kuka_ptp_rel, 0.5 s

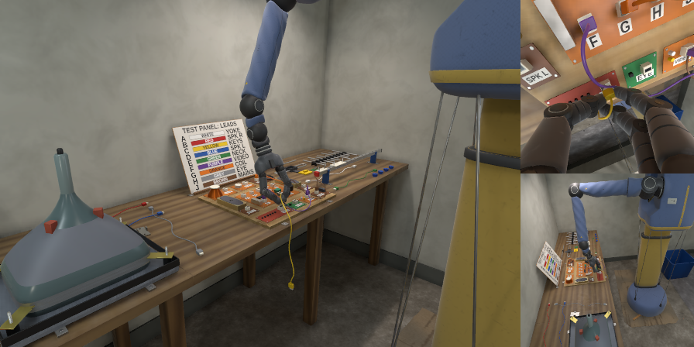R joints 41 93 -107 103 -31 12 -69, 186 -658 785, -14 36 -92, -93 26 24, 0, tips 0 -12 175, 15 19 179, -15 -3 173. Torso joints 920. Base. Camera 960 194 1232, -59 -75 -29, -78 62 0

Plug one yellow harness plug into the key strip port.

PTP_REL {A1 -0.19, A2 -0.34, A3 -0.12, A4 -0.17, A5 0.34, A6 -0.11, A7 0.12}
